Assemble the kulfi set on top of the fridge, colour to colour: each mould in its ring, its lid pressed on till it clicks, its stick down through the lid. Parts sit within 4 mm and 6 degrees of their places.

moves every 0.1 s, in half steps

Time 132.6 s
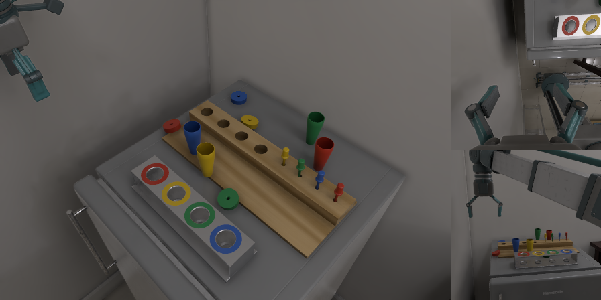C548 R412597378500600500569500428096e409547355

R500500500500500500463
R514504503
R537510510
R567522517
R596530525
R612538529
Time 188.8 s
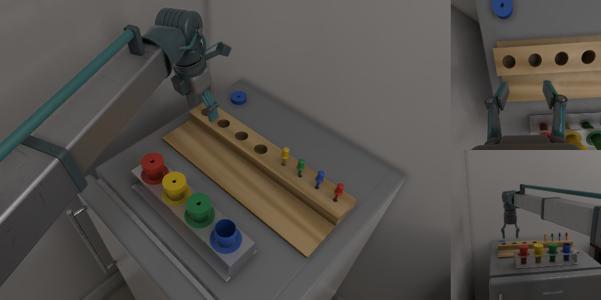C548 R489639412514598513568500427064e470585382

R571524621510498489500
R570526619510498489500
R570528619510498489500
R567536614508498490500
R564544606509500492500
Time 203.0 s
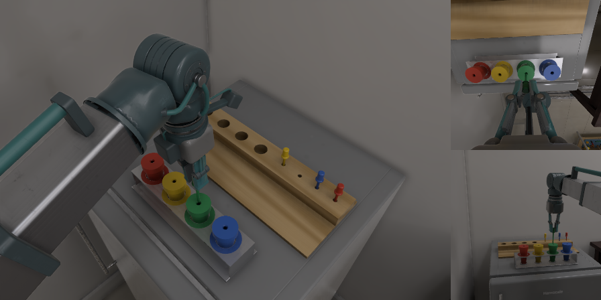C548 R487620342505600505569500428012e470567319

R500560500
R499566498
R500566500
R500556500
R500542500
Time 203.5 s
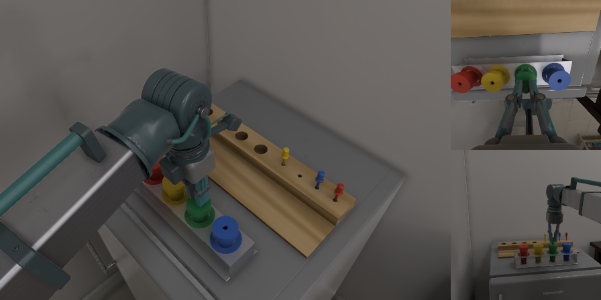C548 R487632342505600505569500428012e470577319

R500524500
R500512500
hold
hold
R500502500500500500514
hold
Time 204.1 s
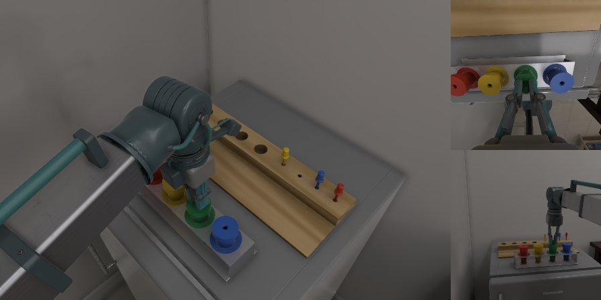C548 R487634342505600505569500428012e470580319

hold
hold
hold
hold
R500486500
R500460500
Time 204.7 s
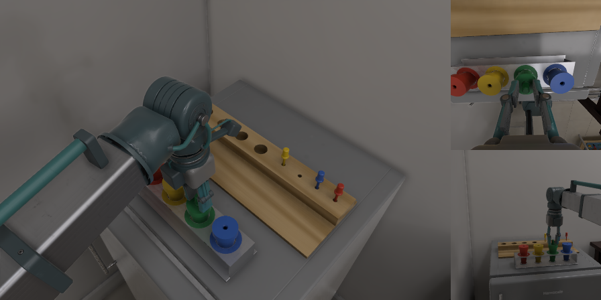C548 R487634342505600505569500428026e470580319

R517444513
R546446535498500501500
R578466560497500502505
R598488578
R607504584498500504500
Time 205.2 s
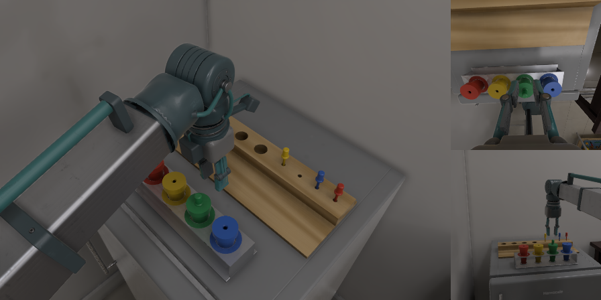C548 R497626349504600504569500428030e480572327

R608514586498500504500
R608518586496500505500
R608518586
R608518586497500502500
R607520584497500502500
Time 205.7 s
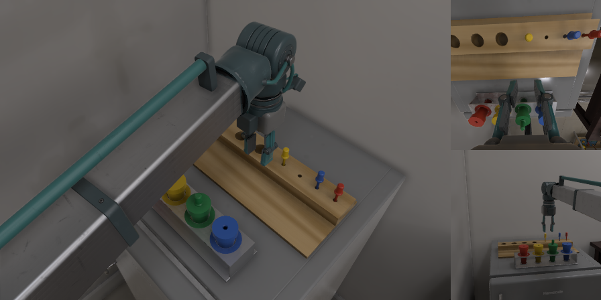C548 R519629366501600502569500428031e503575346

R596524574
R575530559
R550528539498500501500
hold
R510508508
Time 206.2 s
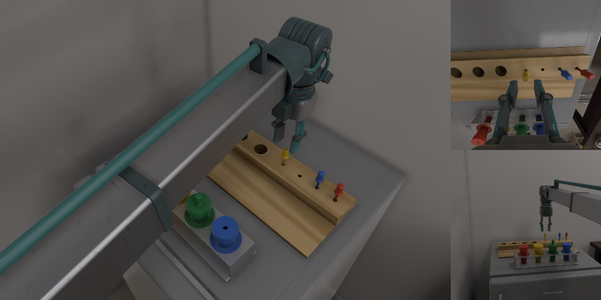C548 R534634377500600500569500428031e518579358

hold
R500500500
hold
R500504500
R500522500
R500542500
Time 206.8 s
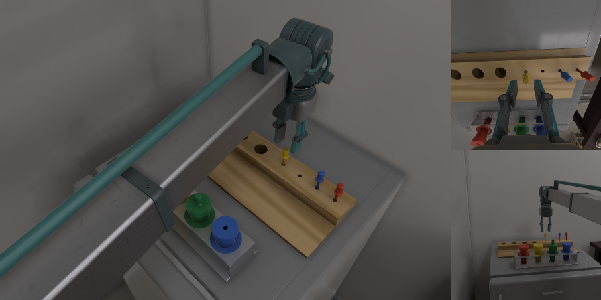C548 R534635378500600500569500428031e518580359

R501550502
R501546502
R500528500
hold
hold
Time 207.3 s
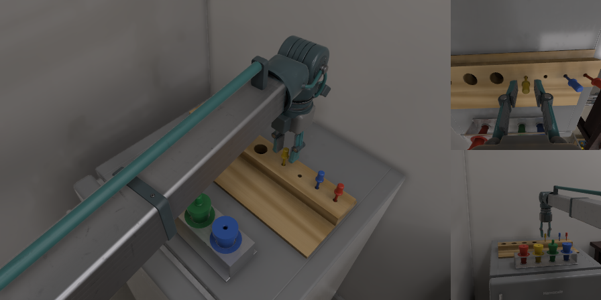C548 R534643378500600500569500428031e518587359

R500502500500500500477
hold
hold
hold
hold
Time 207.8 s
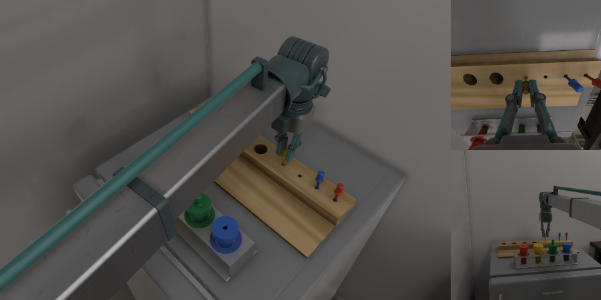C548 R534643378500600500569500428012e518587359

hold
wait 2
R500472500
R497442499
R488406496
R473388491
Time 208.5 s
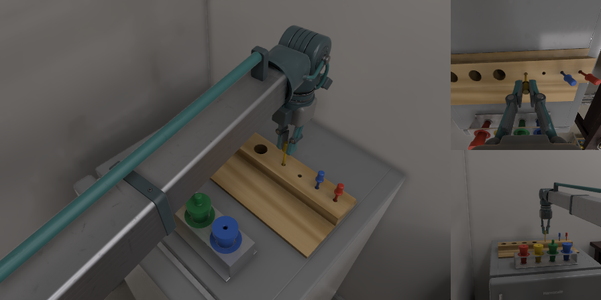C548 R534636378500600500569500428012e517580359

R447390479
R419404468
R394430458501498502500
R378452451
R371470449
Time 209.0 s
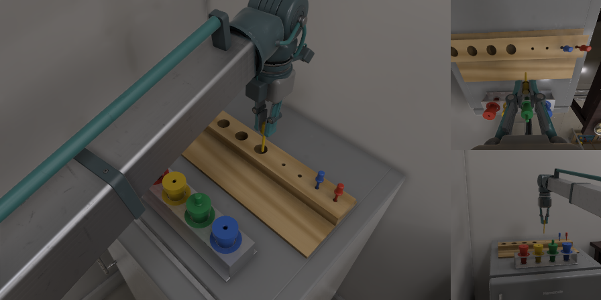C548 R518618372500600500570500428012e503565352

R368482448
R368490448
R367494446
R367498446
R371502449
